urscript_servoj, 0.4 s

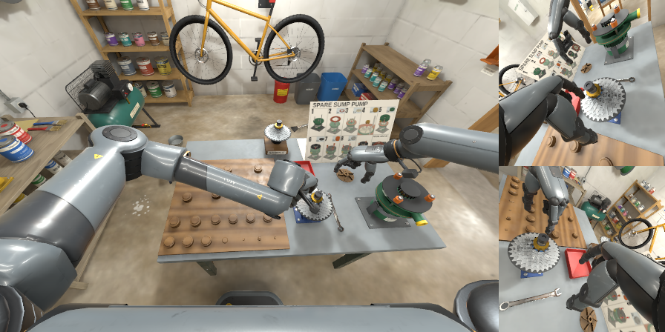R joints 58 100 -78 112 123 -36 -46, 507 -353 207, -1 -1 -100, 61 80 -1, 50, tips 16 1 124, 28 91 125, 6 44 75, -13 40 66. L joints 76 26 -95 110 33 -56 74, 436 -172 176, 0 0 -100, -69 73 0, 49, tips 17 -1 124, 27 -89 125, 6 -44 75, -13 -40 67. Torso joints 796. Base. Head 0 50. Camera 131 4 705, 63 0 -77, 0 -100 0
servoj([1.0205, 1.7436, -1.3530, 1.9590, 2.1463, -0.6275, -0.8026]) # right
rq_move(123) # right
set_thumb([0.016, 0.001, 0.124]) # right
set_index([0.028, 0.091, 0.125]) # right
set_middle([0.006, 0.044, 0.075]) # right
set_ring([-0.013, 0.040, 0.066]) # right
servoj([1.3324, 0.4555, -1.6508, 1.9277, 0.5836, -0.9718, 1.2841]) # left
rq_move(126) # left
set_thumb([0.017, -0.001, 0.124]) # left
set_index([0.027, -0.089, 0.125]) # left
set_middle([0.006, -0.044, 0.075]) # left
set_ring([-0.013, -0.040, 0.067]) # left
set_torso([0.796])
set_base([0.000, 0.000, 0.0000])
set_head([-0.0008, 0.8800])

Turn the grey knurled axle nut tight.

servoj([1.0175, 1.7450, -1.3530, 1.9563, 2.1498, -0.6292, -0.8085]) # right
set_thumb([0.017, 0.002, 0.124]) # right
servoj([1.3615, 0.3492, -1.6420, 1.8088, 0.6302, -0.9551, 1.2759]) # left
rq_move(122) # left
set_index([0.027, -0.092, 0.125]) # left
set_torso([0.797])
set_base([0.000, 0.000, -0.0026])
set_head([-0.0026, 0.8798])
